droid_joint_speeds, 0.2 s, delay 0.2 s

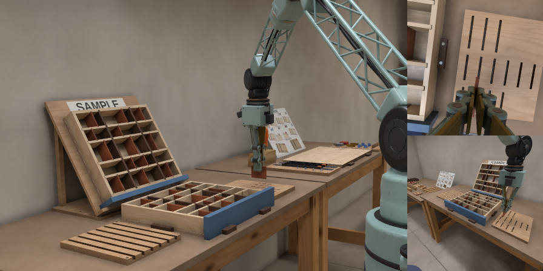R joints 37 46 88 -1 45 -38, 728 -530 126, 1 -2 -100, 3 -100 2, 3. Torso joints 149. Camera -177 1108 477, 58 -81 -12, -82 -58 -2

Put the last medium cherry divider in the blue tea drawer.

[-0.18, -0.21, 0.49, 0.00, -0.28, 0.19, 1.00, 0.000]
